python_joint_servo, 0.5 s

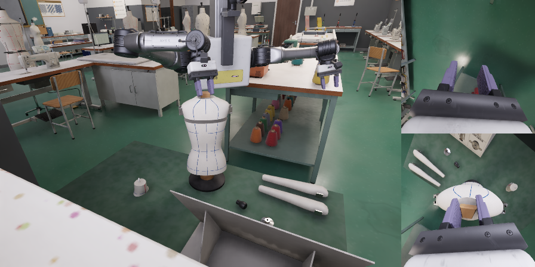R joints 119 48 -106 108 90 -76 55, 554 -229 406, 41 3 -91, 8 -100 1, 32. L joints 104 84 -91 128 -97 94 15, 403 422 334, 25 13 -96, -44 -86 -24, 43. Torso joints 268. Base. Camera 1317 -409 647, -87 18 -46, 22 98 -3
right.servo_j([2.085, 0.836, -1.854, 1.884, 1.575, -1.322, 0.962])
right.gripper.move(0.032)
left.servo_j([1.816, 1.460, -1.589, 2.230, -1.686, 1.639, 0.257])
left.gripper.move(0.043)
torso.move(0.268)
base.move(0.000, 0.000, 0.000)

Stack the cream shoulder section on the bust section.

right.servo_j([2.087, 0.836, -1.890, 1.898, 1.563, -1.289, 0.976])
right.gripper.move(0.000)
